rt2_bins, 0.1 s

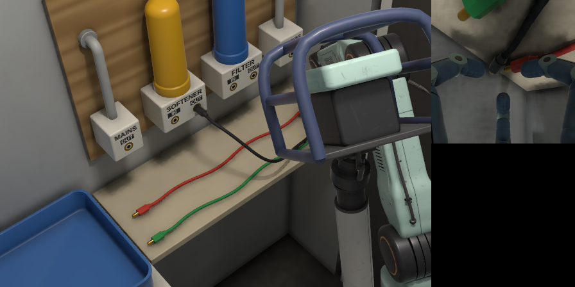R 503 -285 37, 33 -32 -89, 88 45 16, 45, tips 0 -31 133, 26 15 133, -26 15 133. Camera -422 738 1276, 57 -40 -72, -62 -78 -6

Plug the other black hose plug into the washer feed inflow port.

0 128 128 122 129 131 130 190 128 128 128 127 128 128 128 128 128
